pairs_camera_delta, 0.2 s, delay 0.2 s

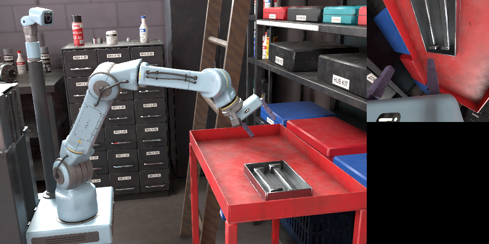R 209 29 1203, 62 75 25, -78 61 10, 72. Base. Camera 1349, -4 -96 -28

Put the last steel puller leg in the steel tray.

position x=-54 y=-27 z=+12 rotation rx=-6.2 ry=+7.9 rz=-7.9
